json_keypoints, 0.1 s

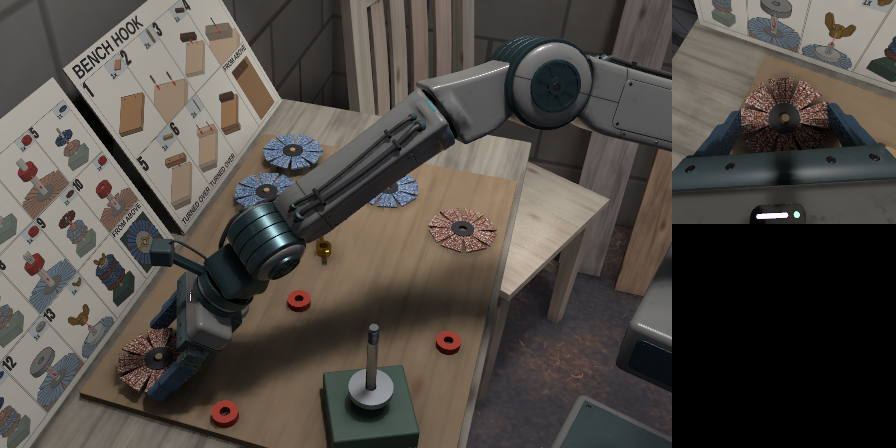R 636 580 40, 47 43 -77, 69 -72 1, 99. Base. Camera 118 955 767, 43 -63 -65, -82 -57 1
{"arm": {"points": [580.5, 527.8, 132.6, 595.4, 622.7, 39.3, 677.3, 536.6, 40.5]}, "base": [0.0, 0.0, 0.000]}

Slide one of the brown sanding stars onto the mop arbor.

{"arm": {"points": [580.5, 527.9, 138.2, 598.9, 619.4, 45.1, 674.0, 540.4, 46.1]}}
